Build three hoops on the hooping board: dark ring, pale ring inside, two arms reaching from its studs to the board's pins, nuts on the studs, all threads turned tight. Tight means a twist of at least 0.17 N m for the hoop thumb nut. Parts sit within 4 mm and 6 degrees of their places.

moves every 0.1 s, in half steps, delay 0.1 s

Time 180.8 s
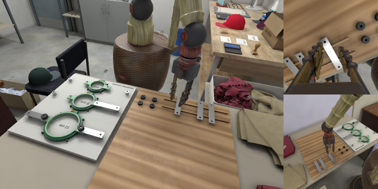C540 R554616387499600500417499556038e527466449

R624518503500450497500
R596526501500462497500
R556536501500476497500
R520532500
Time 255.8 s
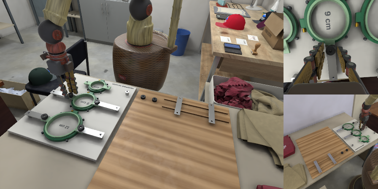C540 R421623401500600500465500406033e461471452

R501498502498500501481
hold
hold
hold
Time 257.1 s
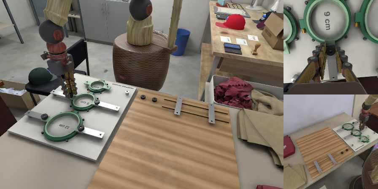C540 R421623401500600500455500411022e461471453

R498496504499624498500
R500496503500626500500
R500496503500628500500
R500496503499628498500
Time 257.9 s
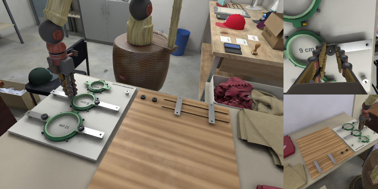C540 R421623401500600500419500559022e461471453

R501496504499628498500
R501496502499628498500
R501496502497626500500
R501496502498626501500
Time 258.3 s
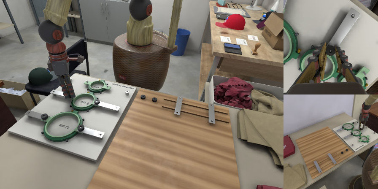C540 R421623401500600500504500600022e461471453

R501496502500628500500
R501496502499628498500
R498496501497628500500
R500496503498628501500
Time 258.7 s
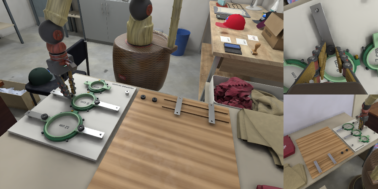C540 R421623401500600500572500570023e461471453

R500496503500630500500
R501498502500602500500
R498498501500556500500
R500498503
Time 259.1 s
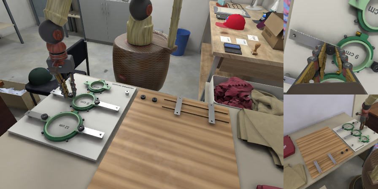C540 R421623401500600500600500500023e461471452

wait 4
R501498504
hold
hold
R501498504500500500516
hold
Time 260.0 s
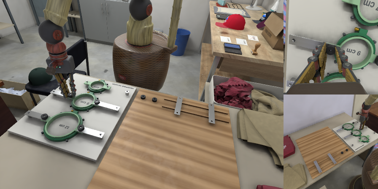C540 R421623401500600500600500498022e461471453

hold
hold
hold
hold
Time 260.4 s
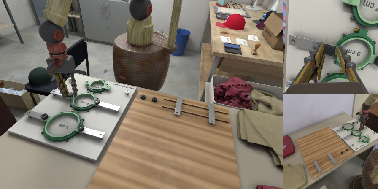C540 R421623402500600500600500498038e461471452

hold
hold
R501486502
R501466502
R521454502498486501500
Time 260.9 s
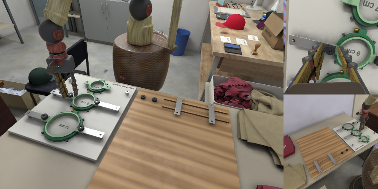C540 R421620401500600500600500498038e462470454

R559460499498462501500
R596476499500440500500
R615486494502430499500
R620492494502424499500
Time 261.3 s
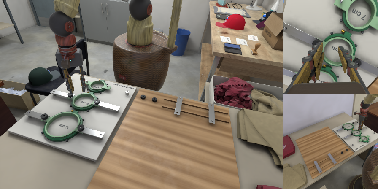C540 R437615401499600500595501532038e472464457

R620496494499424498500
R619498496499424498500
R619496496500424497500
R619496496502422499500
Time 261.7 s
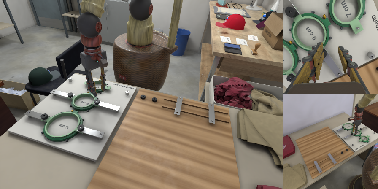C540 R464615400499600500561501579038e484461458

R621498495500422497500
R621498495500422497500
R621498495500424497500
R621500495500424497500
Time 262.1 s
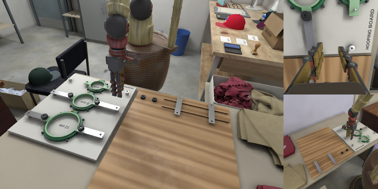C540 R485615398499600500518500598038e495460458

R621502495500424497500
R621502495500424497500
R621502495500424497500
R621502495500424497500
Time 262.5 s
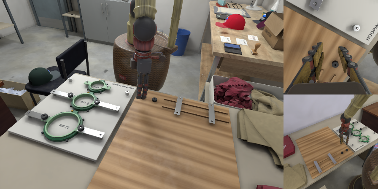C540 R512616397499600500460499592038e505460457

R621504495500422497500
R621506495500422497500
R621508495500424497500
R616512496500428497500
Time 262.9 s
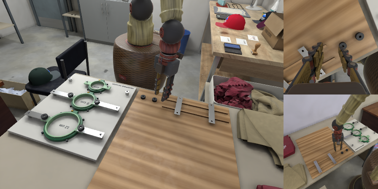C540 R533617396499600500423499564038e516462455

R606516496500432497500
R580522498499448496500
R547530500498470497500
R518528501499488498500
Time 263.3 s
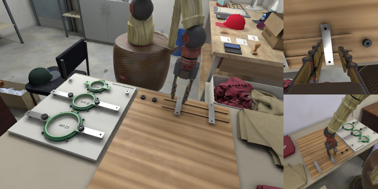C540 R550623395499600500405499532038e525467451

R504516502
R501502502
R501496502499500498500
hold
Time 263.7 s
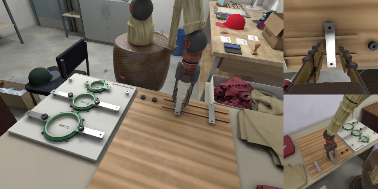C540 R550624395500600500405500531038e526468450

hold
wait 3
R498496501
hold
hold
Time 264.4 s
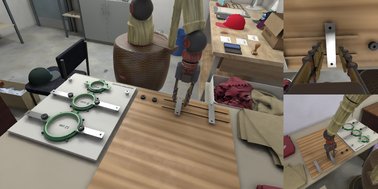C540 R550624395500600500405500531038e526468449

hold
R498504501
R498512501
R498516501
R500514500
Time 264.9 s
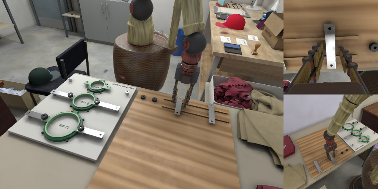C540 R550627395500600500405500531038e526469448

R500512503
R500510503
R500504503
hold
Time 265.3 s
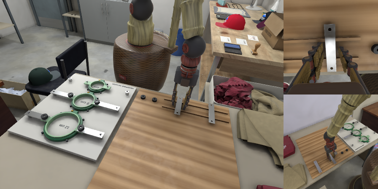C540 R550629395500600500405500531038e527471446

R500498503
hold
hold
hold
R500496503500500500462
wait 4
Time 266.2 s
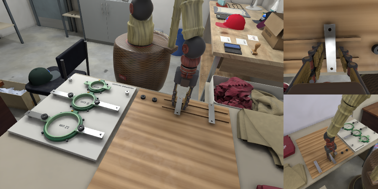C540 R550629395500600500405500531037e527471446

hold
hold
hold
hold
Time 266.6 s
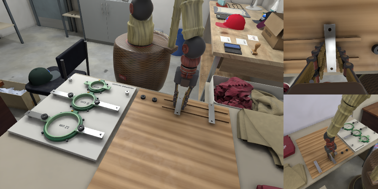C540 R550629395500600500405500531025e527471446

hold
R500492503
R495474504500496500500
R485452506500492500500
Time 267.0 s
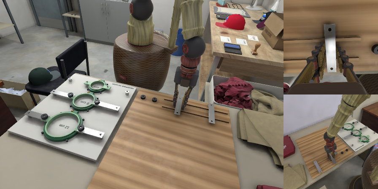C540 R549629395500600500405500531025e526470447

R455434516500472500500
R419430528500452500500
R390440537500436500500
R375456540501428502500
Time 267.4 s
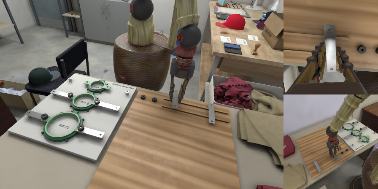C540 R539617398501600499400501508025e516461458

R369472542501422504500
R368482543501420504500
R366488544501420504500
R365494546501420504500
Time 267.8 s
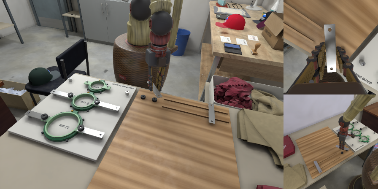C540 R513612406501600499410501456025e504456467

R365500546501420504500
R368508543501422504500
R377518539501426504500
R395530536501436504500
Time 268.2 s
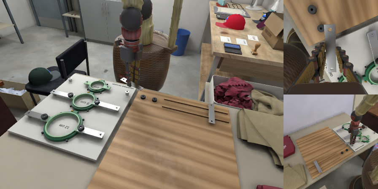C540 R486613414502600500446500416025e494456470

R432538526501458504500
R468540514500480503500
R492528506
R498510501
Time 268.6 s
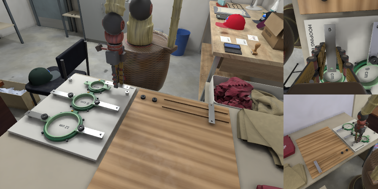C540 R474621418500600500469500405025e489459465

hold
hold
hold
R500500503
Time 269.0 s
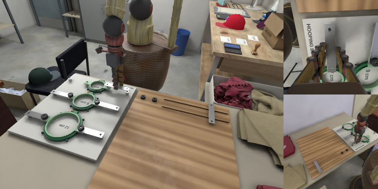C540 R474621417500600500469500405025e489459465

R500502503
R500504503
R498502501
R500502503
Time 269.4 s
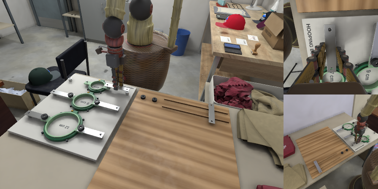C540 R474622417500600500469500405025e489460464

hold
R501502502
R501502502
R500506503
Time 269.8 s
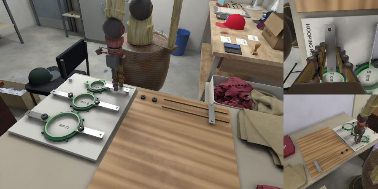C540 R474623417500600500469500405025e489461463

R500506503
R500506503
R500502503
R500500503
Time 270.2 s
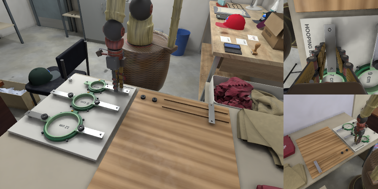C540 R474625417500600500469500405025e488461461

hold
hold
hold
R500498503500500500513
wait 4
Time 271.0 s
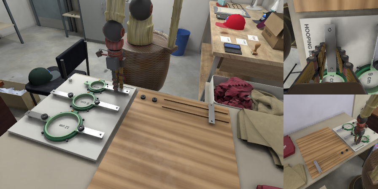C540 R474625417501600500469500405026e488462461

hold
hold
hold
R504486502500502500500
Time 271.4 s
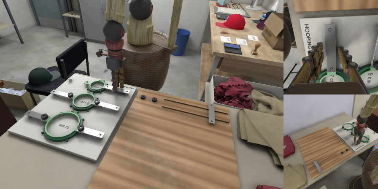C540 R474625417500600500469500405038e488462461

R512470499500504500500
R537460490500514500500
R573462478500530500500
R605470470500542500500
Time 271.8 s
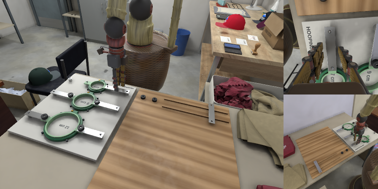C540 R479620416500600500463500407038e493458465

R620478464499548498500
R626482462499550498500
R626486462499550498500
R627490463500550497500
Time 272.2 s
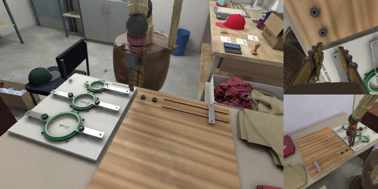C540 R506616408498600500432499427038e504458464

R627492463499552496500
R627492463499552496500
R627494463499552496500
R627496463499552496500
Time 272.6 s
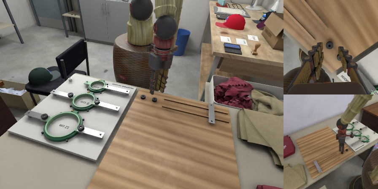C540 R528615401498600500413499452038e515460459

R627500463498552497500
R627500463498550497500
R629502462499550496500
R626504462499552496500
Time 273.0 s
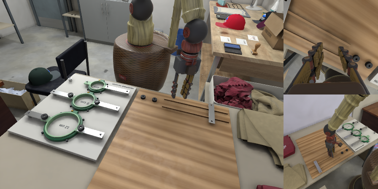C540 R556616393499600500401499489038e527465453

R626508462500552497500
R620512464499548498500
R609520469499544498500
R581526478498532497500
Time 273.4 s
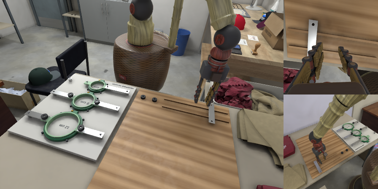C540 R578618386498600500402498519038e540473446

R546534488499518496500
R515528496499508496500
R501516502
hold
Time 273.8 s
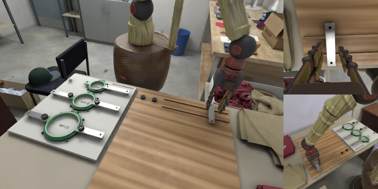C540 R586624383500600500405500531038e544478443

hold
R501496502
R501498502
R500504500
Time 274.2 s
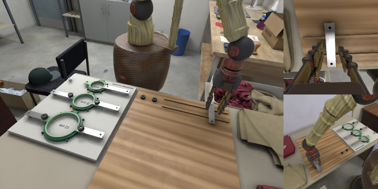C540 R586624383500600500405500531038e544478443

R498510501
R500516503
R500516503
R500514503
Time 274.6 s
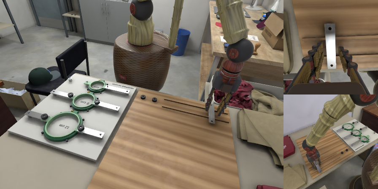C540 R586628383500600500405500531038e545480441

R500508503
R500502503
R500498503
R500498503
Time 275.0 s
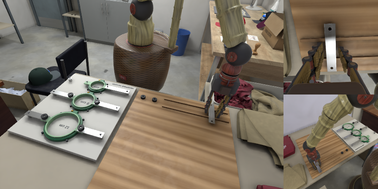C540 R586629383500600500405500531038e546481441

hold
hold
hold
R500496503500500500462
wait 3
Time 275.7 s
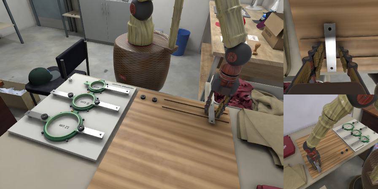C540 R586630383500600500405500531038e546481441

hold
hold
hold
hold
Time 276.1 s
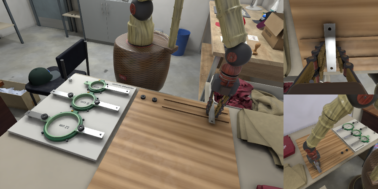C540 R586630383500600500405500531026e546481441

hold
hold
R500492503
R495474504498498501500
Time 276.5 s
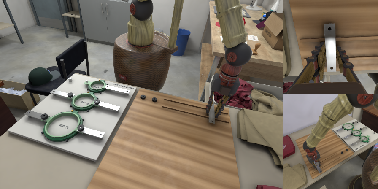C540 R586629383500600500405500531025e546481441

R485454506498496501500
R451444518500486500500
R414446531500478500500
R386456537500470500500
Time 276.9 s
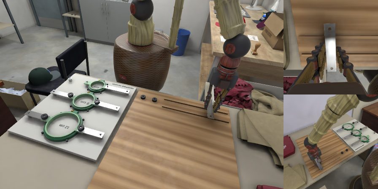C540 R577621386501600499403501523025e538473446

R375464540501468502500
R372474542502466503500
R372480542501464504500
R371482544500464503500
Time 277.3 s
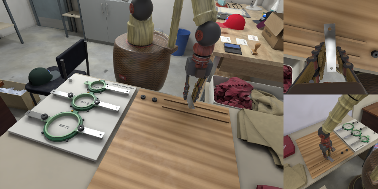C540 R549615395501600499400501496025e524464454

R369486545500464503500
R369486545501466502500
R369488545502464503500
R368490543501464504500
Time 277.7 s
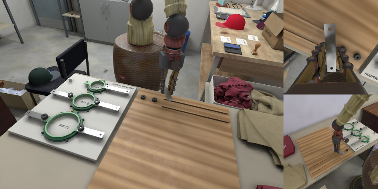C540 R526613402502600500403501475025e511458462

R369492542500464503500
R368494543500466503500
R369494545501466504500
R368496543501464504500
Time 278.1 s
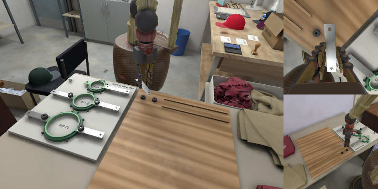C540 R497612411501600500414501450025e501455469

R368496543501464504500
R368498543501464504500
R367498546501466504500
R368500543501466504500
